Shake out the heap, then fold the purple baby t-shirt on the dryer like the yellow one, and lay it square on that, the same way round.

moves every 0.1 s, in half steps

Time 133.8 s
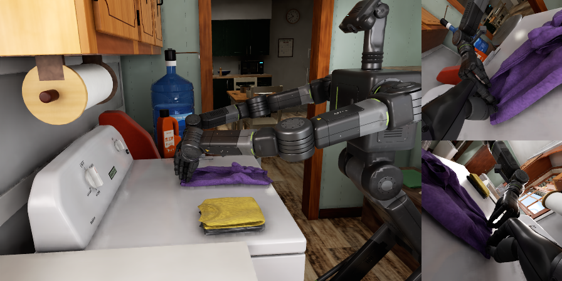C516 R473610540478591465505465406000t515540625i521551626m506549626r487547622l472549609e551559602 L477610518477596516508518402000t515459625i522447626m503451625r488453622l472451609e555557453

L502504498
L504504498
hold
L502504496
hold
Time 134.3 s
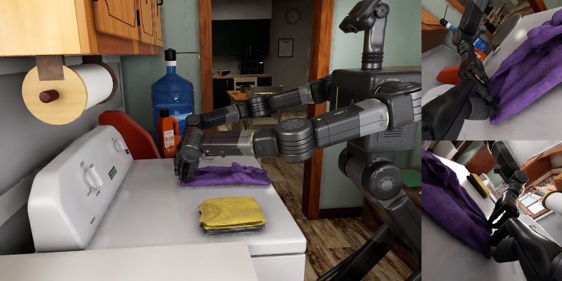C516 R473610540478591465505465406000t515540625i521551626m506549626r487547622l472549609e551559601 L477610518477596516507518402000t515459625i522447626m503451625r488453622l472451609e555557453

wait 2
R502498498i497478489 L502498500t505462480i497524489
R502494496t503527487i498485493m499494495r500503500l500504500 L502494502t503472486i498516493m501504497r500496500l500497500
R504492496502500500500t501508496i499500498m499505499r500506499l499509500 L504492504t501493496i499501499m501495500r500494499l499493500
R504492496504500500500t500494500i497511500m499510499r500511500l500513500 L504492504t500508499i499494498m501489500r500489500l500487501
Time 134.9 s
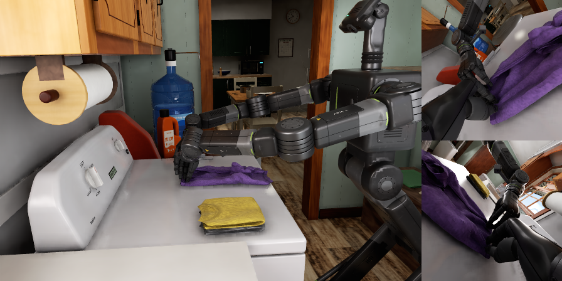C516 R473610540478591465505466406000t515541624i525551625m504551626r487550622l472553609e551559602 L477609519477596516508518402000t515458624i522445627m504449625r488450621l472448609e555557453

R502492496506502500500t499490500i496513500m500512499r501508499l500511500 Lt500511500i499491499m500488501r500492500l500490500
R502492494506502500500t501488501i498510500m500510500r500509500 L504494502t500513501i500492499m500490501r500491500
R504492496506502500500t500495500i499504500m500504500 Lt500506500i500496500m500497500l501497499
R504496496506500500500i500499500e496486496 Lt500501500
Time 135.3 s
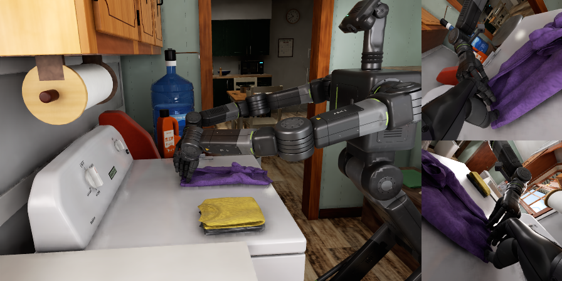C516 R473609540478593470504470405017t515531624i521564625m504562625r488561621l472564609e551557603 L477609519477596516507518402017t515470624i521437625m504438625r488439621l472437609e555557453

R504498494504500500500t500501500 L502496500i500501500
Rm500500501 Lt500498500i500499500r500501500l500501500
Lt501494499i500502500m499500500r500505500l500504500
R504498498 Lt501491498i500504499m500501500
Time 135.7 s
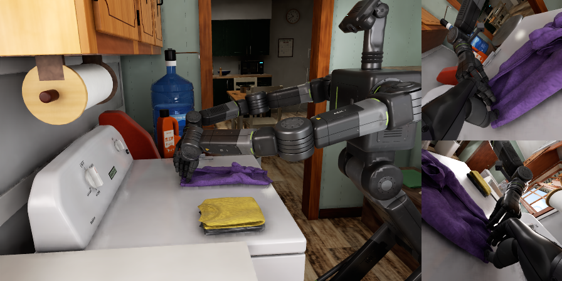C516 R473609539478593471504471404015t515531624i521562625m504562625r487562621l472564609e551555603 L477609519477596516507518402013t515467624i521437625m504440625r488440621l473438609e555557453

Ll500503500
Lt500497499r500502500l500502500
R502494498m500501500 L502494500t500501500
R502484498 L502484498t499505501i500497501m500496501r500496501l500497501
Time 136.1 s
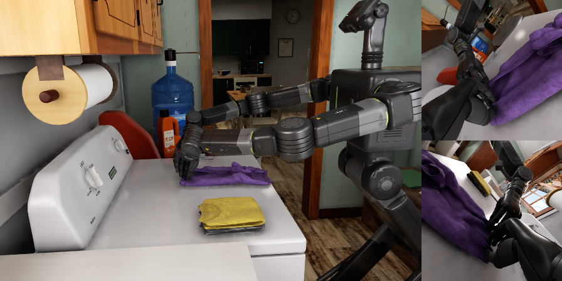C516 R473609539478593471504471404015t515532624i521561625m504562626r487562621l472564609e551555603 L477609519477596516507518402005t516461622i521441624m504441624r488443621l473441609e555557453

R504472498 L504470496t499511502i500492501m500492501r500490501l500491501
R504462500500500498500 L506458494500498500500t499513502i500490501m500490501r500491500l500492500
R506456504498500496500 L511448491502496500500t500510501m499491500r500492500l500493499e500472472
R511454509496500494500 L521446479502494500500m499493500l500494499e503468452
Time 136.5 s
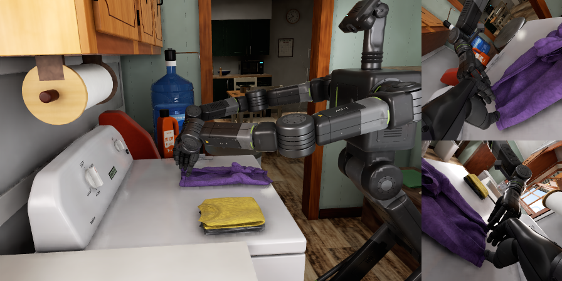C516 R474602540479593470503470405015t515532624i521561625m504562626r487562621l472564609e551552605 L477601518477596516509518402027t515474625i521431625m504432625r487433622l473432609e555553449

R515460515494502492500 L532450470500492498500r500497500l500496500
R515472515494502492500 L540464468500484496500m500500501
R513482513494502494500 L546472471500476496500m500502500
R511486511496502494500 L554478469500474494500
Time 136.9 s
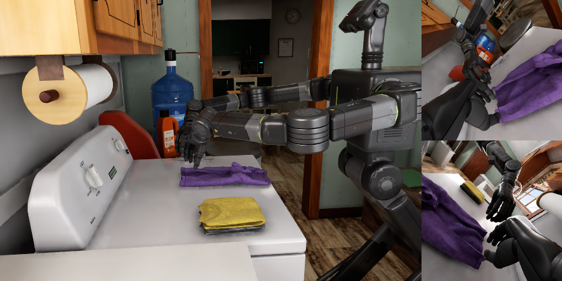C516 R476596543484593467500466406016t515532624i521561625m504563626r487562621l472564609e552550609 L485593512477596513520518404030t515476624i521431625m504430626r487430622l472428609e559546434

R511488509496502494500 L560480468500474494500
R511490509496502496500 L564482470500474494500e534454438
R511492509496502494500 L566484472500474494500
R512492507496500494500 L568486476500474492500
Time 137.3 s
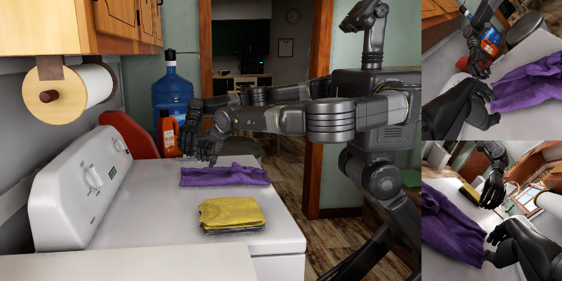C516 R478594544488593464497464407016t515532624i521561625m504563626r487562621l472564609e553550612 L498589505478597509539517410030t515476624i521431625m504431625r487430622l472428609e567537420

R510494507496500494500 L565488480500474492500
R510496507496502496500 L563490482500474492500
R510494507496502496500 L561492486501474490500
R510494505496502496500 L557494489499474488500
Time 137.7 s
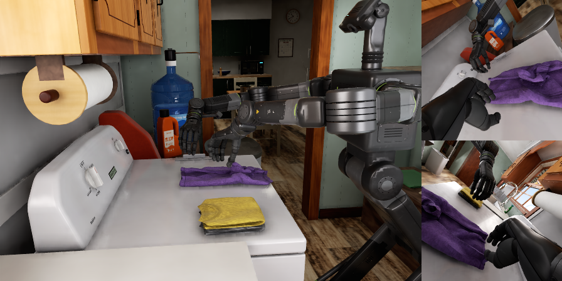C516 R480593546491592462495461408016t515532624i521561625m504563626r487562621l472564609e554550614 L511587501482598506556515419030t515476624i521431625m504431625r487430622l472428609e573531412

R508494504496502496500 L557494489499474488500e515484485
R508494504498502496500 L557496489499474488500
R510494503498502496500 L557496489499474488500
R508494502496502498500 L555494491499474488500
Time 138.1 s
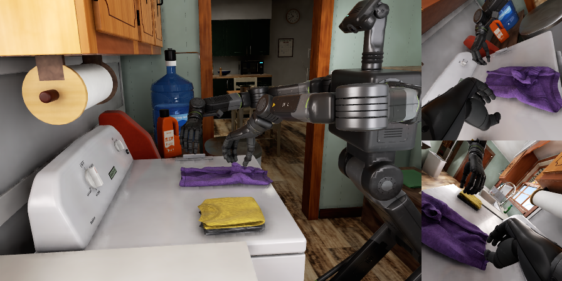C516 R482592546493592460492460409016t515532624i521561625m504563626r487562621l472564609e555551615 L523587499490599502572509431030t515476624i521431625m504431625r487430622l472428609e576529409

R508496502496502498500 L553494493499476488500
R506498502498502496500 L548496495499478490500
R506498502 L542498497498480492500
R504498500498502498500 L534498498498486492500
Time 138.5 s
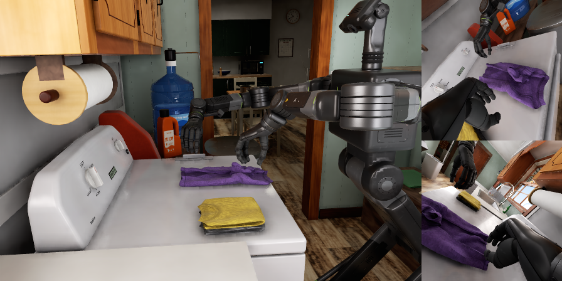C516 R483592547495591459490458410016t515532624i521561625m504563626r487562621l472564609e555551617 L534586497497600500583503444030t515476624i521431625m504431625r487430622l472428609e578528408

R504498500 L524498499498490494500
hold
hold
L502498500
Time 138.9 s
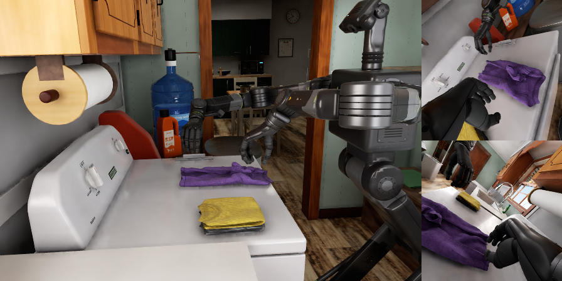C516 R483592547495591458489458410016t515532624i521561625m504563626r487562621l472564609e556551617 L537586497500600500585500448030t515476624i521431625m504431625r487430622l472428609e577528408

hold
Rt501501500i500502500m500499500
Rt520504500i501514502m500508502r500502501
Rt541525490i503547496m500527505r499515504l498508500
Rt546543474i504565483m500568494r497546500l494522499
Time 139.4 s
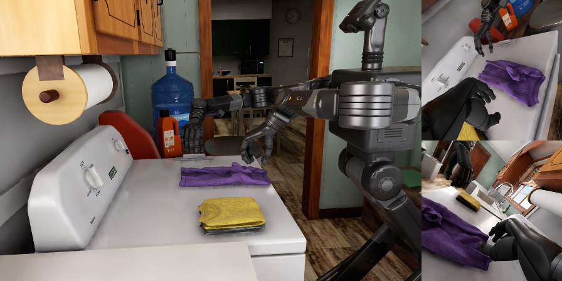C516 R483592547495591458489458410029t548546620i523595626m504583631r487574625l471569610e556551617 L537586497500600500585500448030t515476624i521431625m504431625r487430622l472428609e577528408

Rt528554460i504558473m501576477r496564487l489541489
Rt497550459i502530480r497556478l490543481
Rt489530474i501512490m501519485r499530481l494530482
Rt491513488i501507493m500508491r500512490l500513490
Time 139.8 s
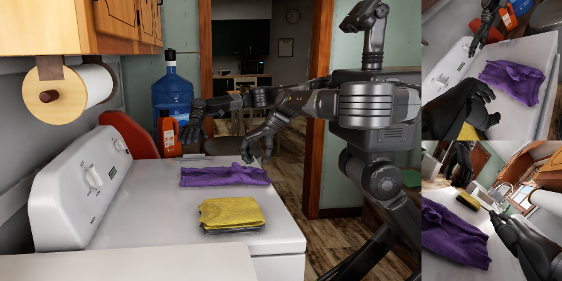C516 R483592547495591458489458410029t560600576i526639602m505648607r483637606l460615593e556551617 L537586497500600500585500448030t515476624i521431625m504431625r487430622l472428609e577528408

Rt496504497r500506494l501508492
Rt497502499m500504496r499505494l500505495
R504502504
R505508510498498500500t499500501
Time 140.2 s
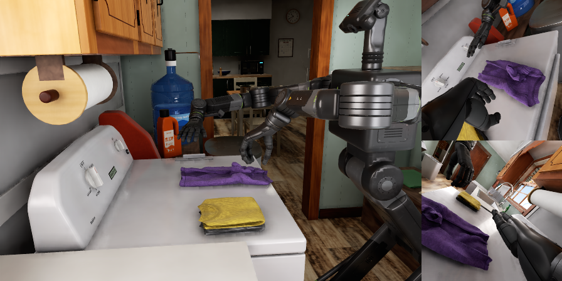C516 R483592548495591458490458410029t555604573i527644597m505654602r482644598l460623585e556552617 L537586497500600500585500448030t515476624i521431625m504431625r487430622l472428609e577528408

R505514516r500501499
R505518518498498500500
R507522520498496500500
R507524518
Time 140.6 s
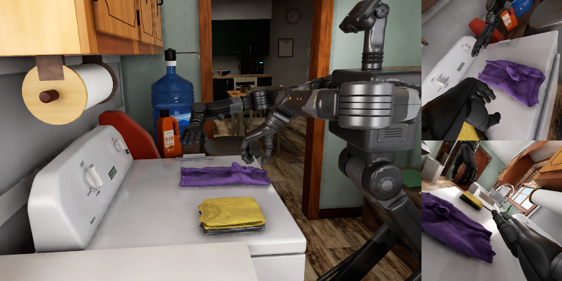C516 R484597552496590456492456411030t556604574i527644597m505654602r482645597l460623585e557554618 L537586497500600500585500448030t515476624i521431625m504431625r487430622l472428609e577528408

R505524516498498500500e504526494
R505526516498496500500e505532488
R505528514e503524490
R505526512498498502500e500516494
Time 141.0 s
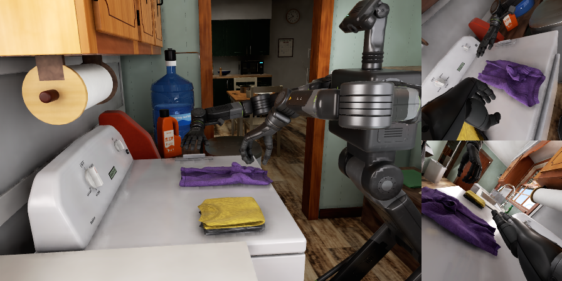C516 R485603555497589455493455411030t556604574i527644597m505654602r482645598l460623585e558560616 L537586497500600500585500448030t515476624i521431625m504431625r487430622l472428609e577528408

R504526508498498502500
R504526506498496500500
R504528504498496500500
R502526502
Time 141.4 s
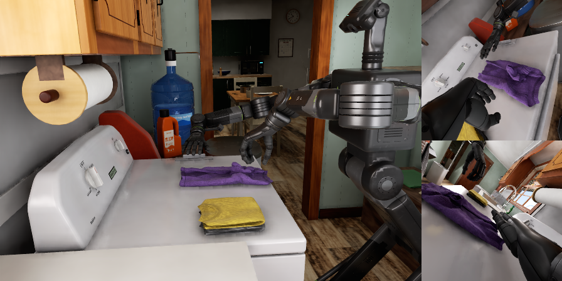C516 R485608556498588453495453412030t556604574i527644597m505654602r482645598l460623585e557563614 L537586497500600500585500448030t515476624i521431625m504431625r487430622l472428609e577528408

R502528500500498500500
R502530500
R502528498
R502526494
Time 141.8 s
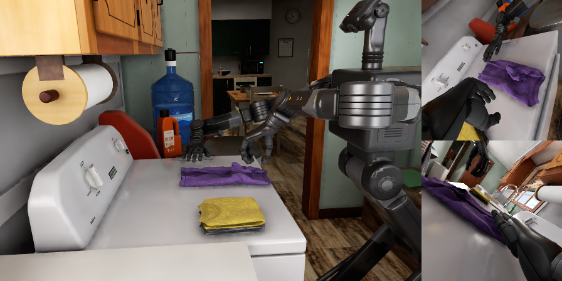C516 R485616556498588453496453412030t556604574i527644597m505654602r482645598l460623585e557566610 L537586497500600500585500448030t515476624i521431625m504431625r487430622l472428609e577528408

R503524486
R505524480
R503522480
R503522482
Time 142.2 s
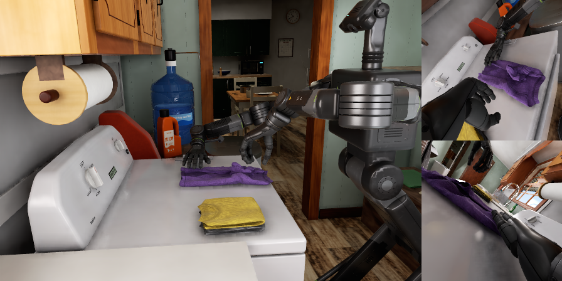C516 R485621552498588453496453412030t556604574i527644597m505654602r482645598l460623585e556568606 L537586497500600500585500448030t515476624i521431625m504431625r487430622l472428609e577528408

R503522488
R504520492
R504516496
R502510500
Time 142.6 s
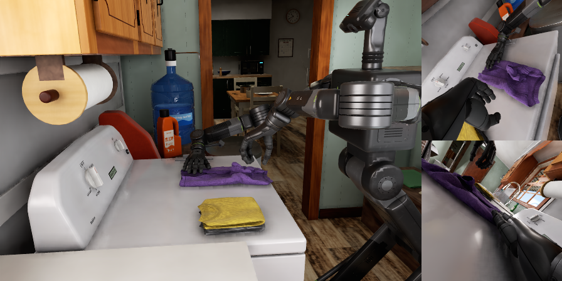C516 R486626551498588453496453412030t556604574i527644597m505653602r482645598l460623585e556570602 L537586497500600500585500448030t515476624i521431625m504431625r487430622l472428609e577528408

R502504500
hold
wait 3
R502498500
hold
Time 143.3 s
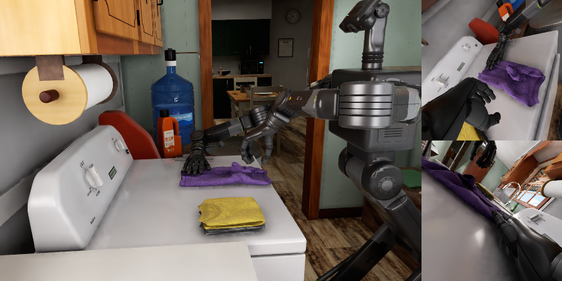C516 R485627551498588453496453412030t556604574i527644597m505654602r482645598l460623585e556571601 L537586497500600500585500448030t515476624i521431625m504431625r487430622l472428609e577528408

R502500500
R502502500
R502504498
R502504498
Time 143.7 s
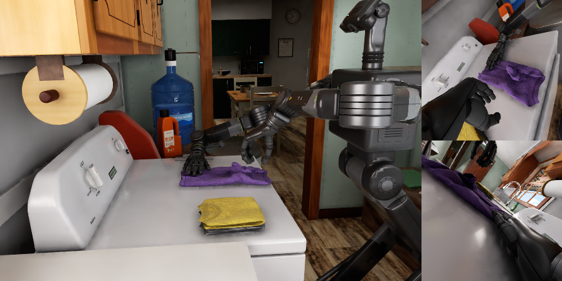C516 R485627551498589454496454411030t556604574i527644597m505654602r482645598l460623585e555571600 L537586497500600500585500448030t515476624i521431625m504431625r487430622l472428609e577528408

R504506498498500500500
hold
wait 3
R504494498
R504484498498500498500
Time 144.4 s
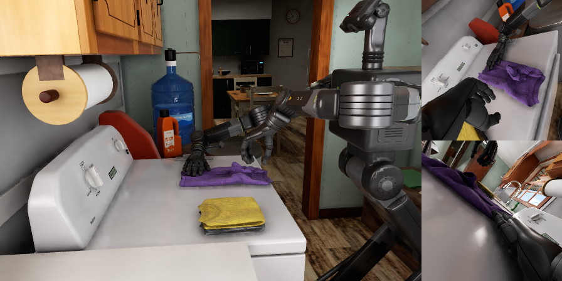C516 R485627551498589454496454411030t556604574i527644597m505654602r482645598l460623585e555571600 L537586497500600500585500448030t515476624i521431625m504431625r487430622l472428609e577528408

R504472500500500500500
R506464500502500500500 L504498500
R508458500504500500500
R510458501504500500500
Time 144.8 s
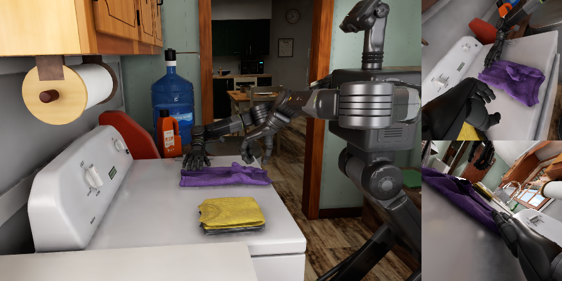C516 R486621551498590456496456410030t556604574i527644597m505653602r482645598l460623585e557569607 L537586497500600500585500448030t515476624i521431625m504431625r487430622l472428609e577528408

R516460503504502500500
R526462506504502498500
R538464508504502498500
R544466509504502500500
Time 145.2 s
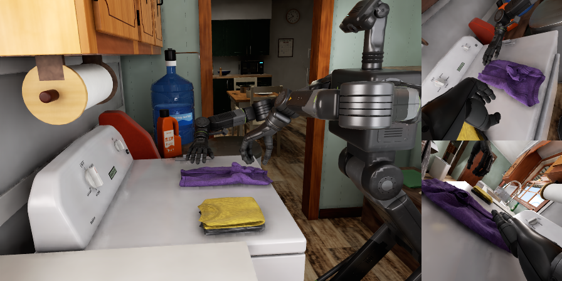C516 R489614552498591459495459409030t556604574i527644597m505653602r482645598l460623585e561566618 L537586497500600500585500448030t515476624i521431625m504431625r487430622l472428609e577528408

R548472509504502500500
R548476507504502500500e529482550
R548484501504502498500
R546488499502502498500
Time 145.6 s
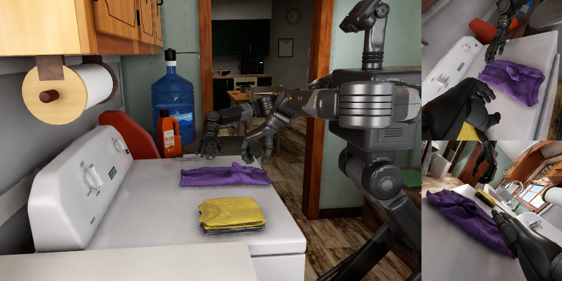C516 R500608554497593463493463408030t556604574i527644597m505653602r482645598l460623585e567562629 L537586497500600500585500448030t515476624i521431625m504431625r487430622l472428609e577528408

R546492497502502500500
R548494495502504500500
R553496493502504500500
R553496491502504500500
